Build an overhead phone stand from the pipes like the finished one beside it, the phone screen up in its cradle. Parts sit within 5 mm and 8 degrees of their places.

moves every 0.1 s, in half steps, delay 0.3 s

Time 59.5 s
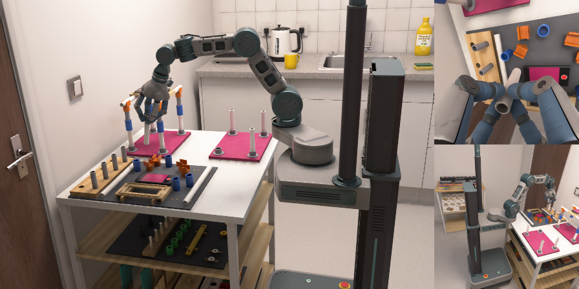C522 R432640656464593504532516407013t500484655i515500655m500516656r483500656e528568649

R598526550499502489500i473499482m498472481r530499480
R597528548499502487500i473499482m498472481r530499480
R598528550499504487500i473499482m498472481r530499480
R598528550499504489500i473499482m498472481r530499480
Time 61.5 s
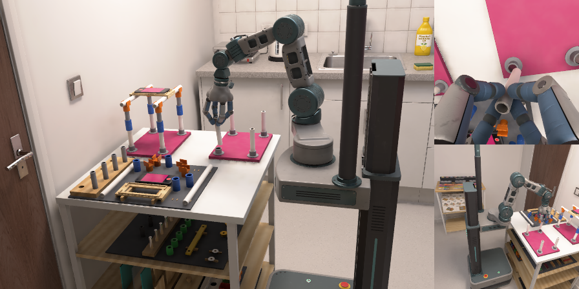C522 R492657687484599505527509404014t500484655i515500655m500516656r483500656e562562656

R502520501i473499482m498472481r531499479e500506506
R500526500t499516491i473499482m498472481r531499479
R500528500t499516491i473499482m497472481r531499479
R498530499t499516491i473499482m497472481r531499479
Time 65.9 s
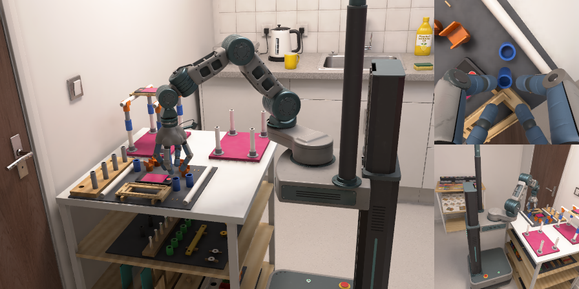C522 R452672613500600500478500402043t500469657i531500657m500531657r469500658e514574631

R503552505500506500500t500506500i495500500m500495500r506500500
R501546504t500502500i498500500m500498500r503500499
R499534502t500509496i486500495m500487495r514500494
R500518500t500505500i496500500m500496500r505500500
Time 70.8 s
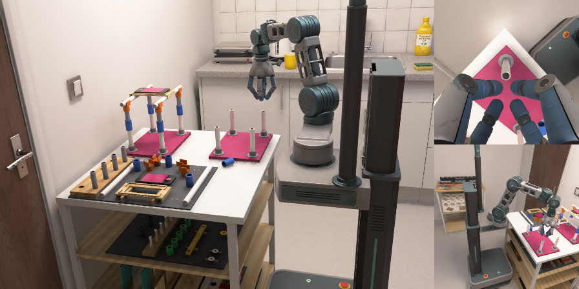C522 R543645731500600500473500404022t500479657i521500658m500520657r480500657e576565669

R468502455513524489500m500518500r482500500
R464502447516526486500e484492467
R465502445516526486500
R467504446518528486500
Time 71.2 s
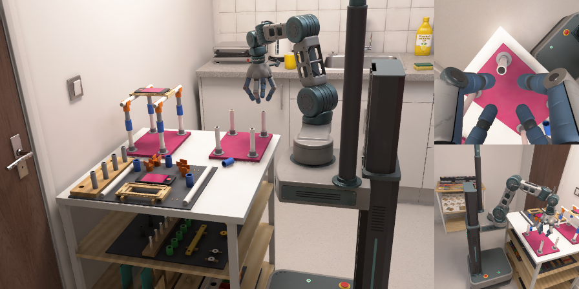C522 R538645725506600506462508408061t500459657i540500658m500539658r461500658e574563663

R463506445518528486500
R461504444520528489500
R463504445520528489500
R465506445520526489500
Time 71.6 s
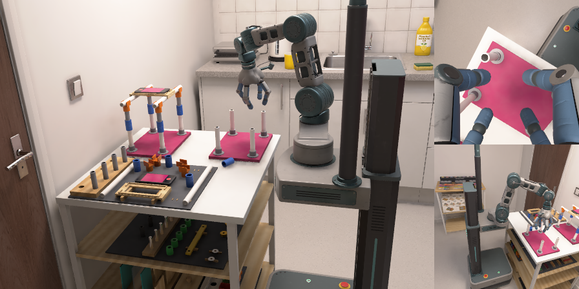C522 R531646713518597517446524420068t500456657i543500658m500543658r457500658e569562657

R463510445521526491500
R463510445521526491500
R464510447523526492500
R464514447523524492500
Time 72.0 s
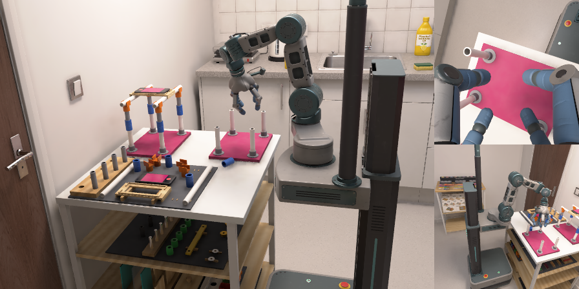C522 R524647701529592527433539437068t500456657i543500658m500543658r457500658e560562653

R466516448524524494500
R466516448524524494500
R466520448524524494500
R466524450526522494500
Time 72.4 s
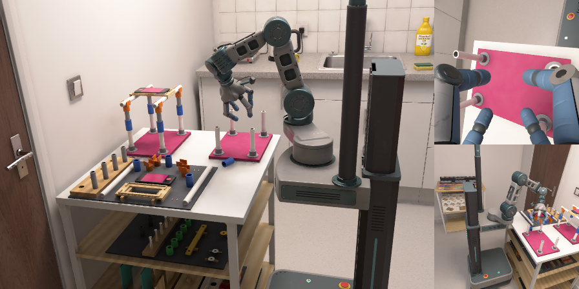C522 R517649690539585536425552458068t500456657i543500658m500543658r457500658e546564649

R467526452528522497500
R469530453528522497500e421542461
R469534453528520497500e420546457
R470540455527520499500e425542456
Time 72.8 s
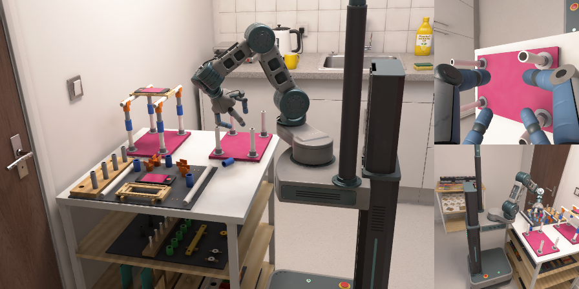C522 R510654680548575545422560483068t500456657i543500658m500543658r457500658e529568641

R472544456527520499500e427542454
R475550462527518501500e431548457
R479552470524516504500
R489548480517512505500
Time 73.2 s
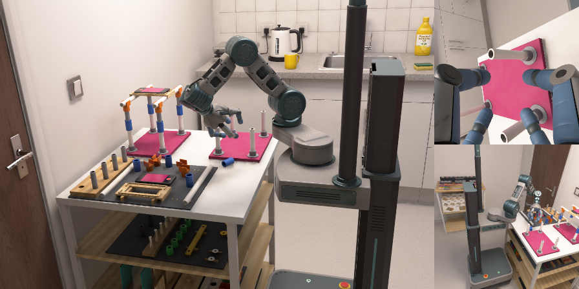C522 R504662670557564551422562508068t500456657i543500658m500543658r457500658e513578631

R496538491509508504500
R498522499503504505500
R499508502
R500500500
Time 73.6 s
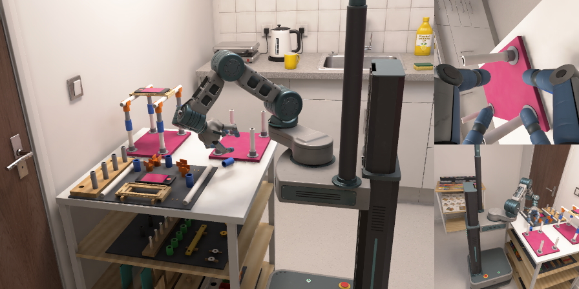C522 R502672665560558555422558524068t500456657i543500658m500543658r457500658e504587626

hold
R500502500
R500514500
R500530500
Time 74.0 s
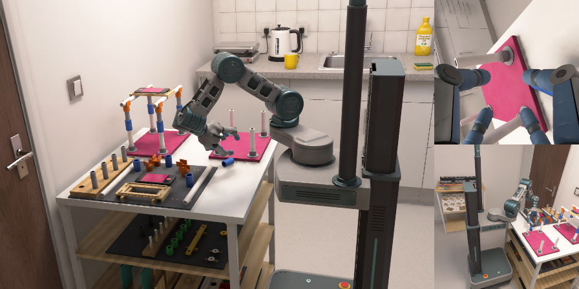C522 R501673665560559554422557524068t500456657i543500658m500543658r457500658e504587626

R500546500
R498554501t500505500i493500500m500494500r506500500
R498546501t500511500i487500500m500488500r512500500
R500536500500500500500t500511500i487500500m500488500r512500500
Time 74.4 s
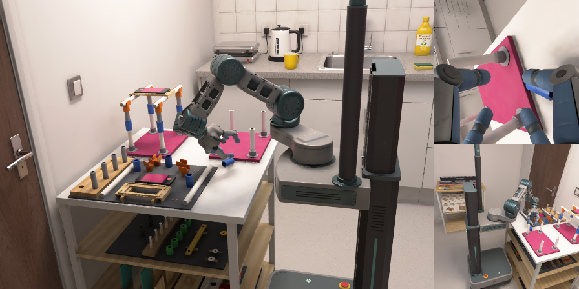C522 R501679665560559554422557525068t500456657i543500658m500543658r457500658e503591626

R501524498t500511500i488500500m500488500r512500500
R500516500t500505500i494500500m500494500r505500500
R500512500t500505500i496500500m500495500r505500500
R500512500t500501499i496500498m500496498r503500498e506512502
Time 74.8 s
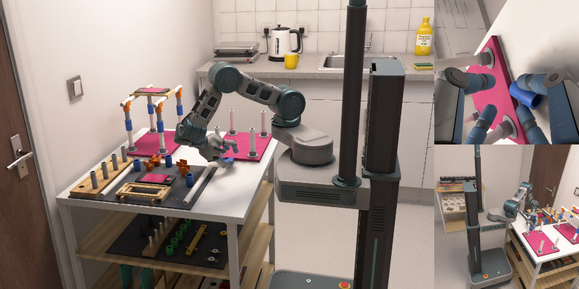C522 R501687665560558555422557525044t500468657i530500658m500531658r469500658e501597626

R499512502t500505497i489500495m500489495r510500495
Rt500509495i482500491m500483492r516500492
Rt500511495i478500489m500479490r518500491
Rt500512494i472500485m500473486r519500490
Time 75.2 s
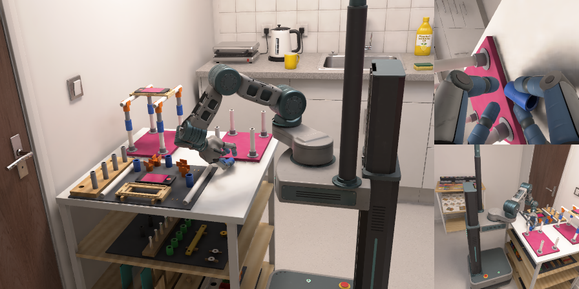C522 R501688665560559554422557525035t500473656i528500657m500527657r475500656e501598626

Rt500508497i472500486r512500494
R500498500t500503499i474500487m500474487r504500498
R500484500t500497502i479500491m500480491r496500503
R500472500t500492504i488500496m500489496r488500507
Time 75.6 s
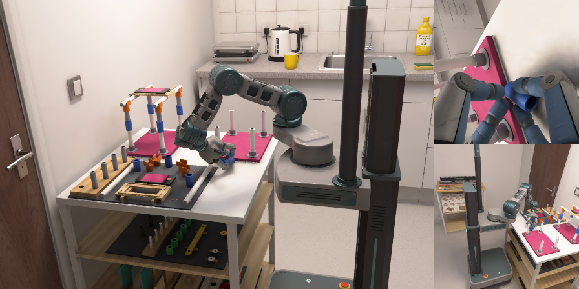C522 R501688665560559554422557525022t500486650i526500656m500527656r495500646e501598626

R500466500t500487506i497500500m500497500r481500509
R500476500t500494503i490500496m500490497r490500505
Rt500501499i484500493m500485494r502500499
R500498500t500505498i483500493m500484493
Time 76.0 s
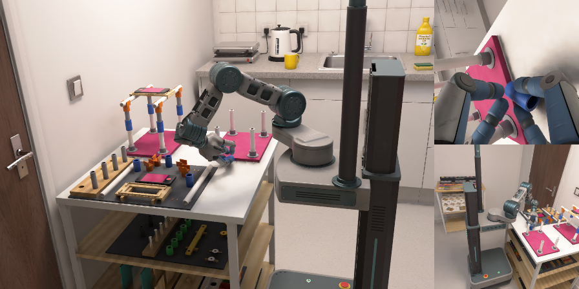C522 R501684665560559554422557524031t500478654i528500657m500528657r485500653e502595626

Rt500504498i483500493m500484493r507500497
Rm500483493
R500494500497500503500i485500493m500484493r501500499
R502486501494500507500t500499500i486500494m500485494r499500500
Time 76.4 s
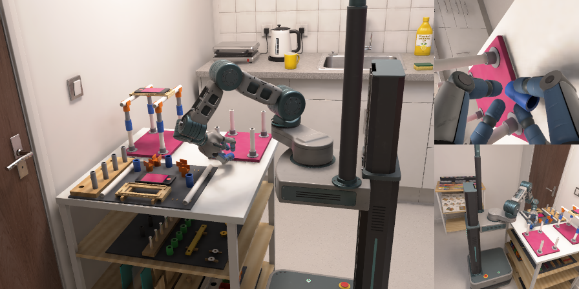C522 R501682665560559554422557525029t500480654i527500657m500528657r486500652e502594626

R501476502488500513500t500499501m500486494r498500501
R501468502482500520500r498500501
R503460503477500525500i485500493m500485493r499500500
R503456503476500527500i485500494
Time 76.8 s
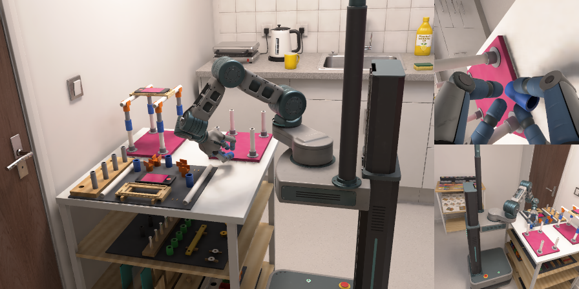C522 R501680665557564552419554522030t500479653i527500657m500528657r486500651e507589629

R503456505476500527500i486500494m500486494r499500500
R500458506475500526500t500499500i487500495m500487495
R501460511475500526500i488500495r498500501
R501460513475500526500
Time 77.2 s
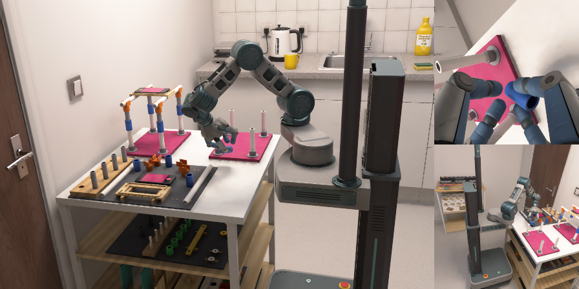C522 R501671666543581540410541513030t500479654i526500657m500528657r485500652e526577638

R500462515474502528500i487500494m500486494r500500501
R500464516474502528500t500502499i485500493m500484493r502500499
R501466519474500528500i484500493m500483493r503500498
R498470522475500526500
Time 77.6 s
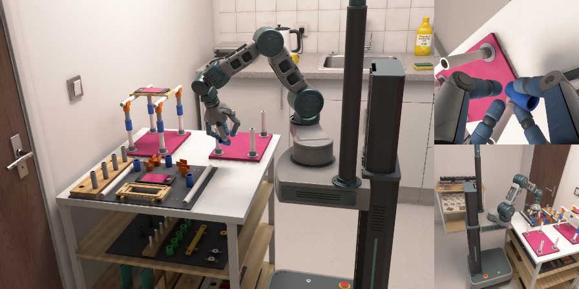C522 R501663668525594523403524507031t500478654i527500657m500528657r484500653e546569647

R499472527476500527500
R499474529476500529500r501500500
R498476531474500528500
R497478536474500528500
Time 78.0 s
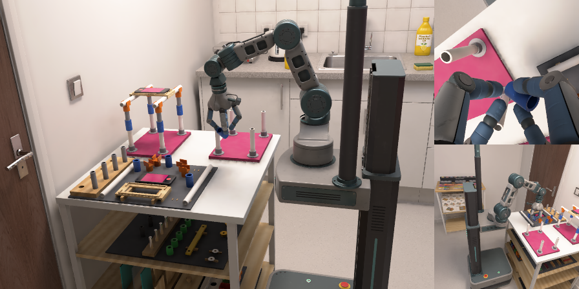C522 R500657672506600506400506505029t500480653i526500657m500528657r486500651e561566652

R496482540474500528500m500484493
R497486543474500528500r499500500e519516544
R497488545472502528500e513520553
R497490545472502528500i485500493e507524560
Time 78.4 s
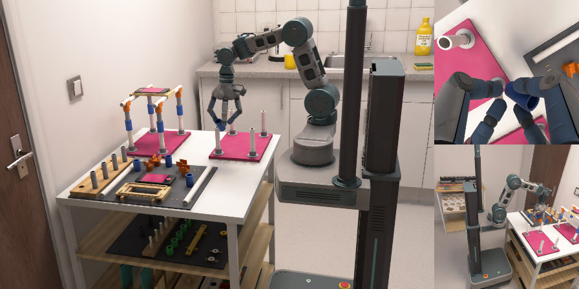C522 R499652678486598488401486505029t500480653i526500657m500528657r487500651e570566658

R495494544475500526500i485500493
R498498541476500527500
R498504532480500522500r501500500
R498510522486500515500i484500493m500483493
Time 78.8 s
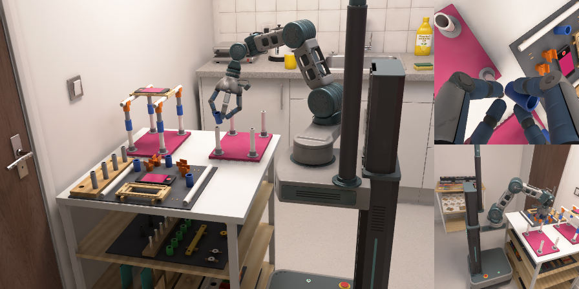C522 R498649687467590470406469510029t500480653i526500657m500528657r486500651e572570669

R497512510
hold
Ri485500493m500484493
Ri485500494
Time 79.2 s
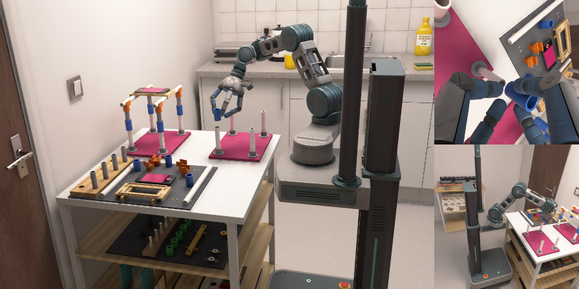C522 R497650691457582461410459513029t500480653i526500657m500528657r487500651e571574677

Rr499500500
R499510502498500501500
R499526504
R498532506496500499500
R497528503
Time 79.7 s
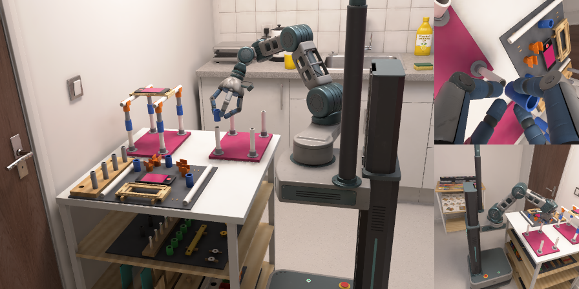C522 R497650691457582461410459513029t500480653i526500657m500528657r487500651e571575678

R498526501
R501526498
R502526501
R500528500
